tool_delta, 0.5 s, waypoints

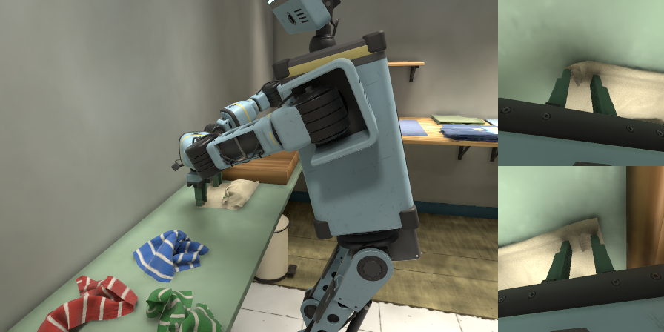R -146 532 1366, 0 100 -1, 28 1 96, 30. L -190 531 1185, 0 100 -1, 29 1 96, 30. Base. Camera 548, -1 32 95, 100 3 0

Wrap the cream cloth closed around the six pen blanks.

R499500500500500500480 L500500500500500500480 B500500500
